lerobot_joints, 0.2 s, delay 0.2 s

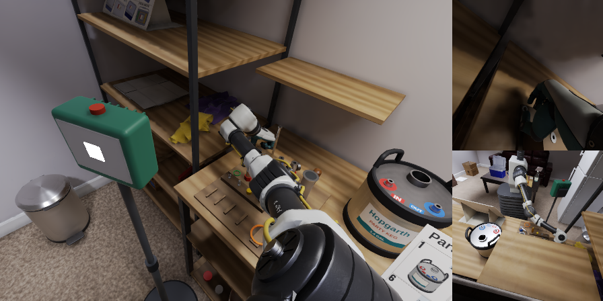R joints 31 51 46 4 -88 86, 316 -759 14, -11 1 -99, -47 -88 4, 7, tips 17 31 106, 18 63 107, 6 44 74, -10 40 66, -22 39 59. Torso joints 282. Base. Head -56 38. Camera 82 -78 609, 38 -65 -65, -83 -56 7
{"j1.pos": 31.1, "j2.pos": 50.6, "j3.pos": 46.2, "j4.pos": 4.3, "j5.pos": -88.3, "j6.pos": 86.2, "grip.pos": 7, "thumb_x.pos": 17.4, "thumb_y.pos": 31.4, "thumb_z.pos": 105.9, "index_x.pos": 17.7, "index_y.pos": 63.3, "index_z.pos": 107.4, "middle_x.pos": 6.1, "middle_y.pos": 43.7, "middle_z.pos": 74.2, "ring_x.pos": -9.9, "ring_y.pos": 40.4, "ring_z.pos": 65.8, "little_x.pos": -21.5, "little_y.pos": 39.0, "little_z.pos": 59.1, "t1.pos": 281.6, "forward.pos": 0.0, "left.pos": 0.0, "turn_left.pos": 0.0, "pan.pos": -56.1, "tilt.pos": 38.0}

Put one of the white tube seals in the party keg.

{"j1.pos": 30.8, "j2.pos": 50.4, "j3.pos": 46.2, "j4.pos": 4.2, "j5.pos": -88.0, "j6.pos": 86.3, "grip.pos": 8, "thumb_x.pos": 17.4, "thumb_y.pos": 31.2, "thumb_z.pos": 105.9, "index_x.pos": 17.5, "index_y.pos": 63.5, "index_z.pos": 107.5, "middle_x.pos": 6.0, "middle_y.pos": 43.5, "middle_z.pos": 74.1, "ring_x.pos": -10.0, "ring_y.pos": 40.1, "ring_z.pos": 65.6, "little_x.pos": -20.7, "little_y.pos": 39.0, "little_z.pos": 59.1, "t1.pos": 281.6, "forward.pos": 0.1, "left.pos": -0.1, "turn_left.pos": 0.0, "pan.pos": -56.0, "tilt.pos": 38.0}
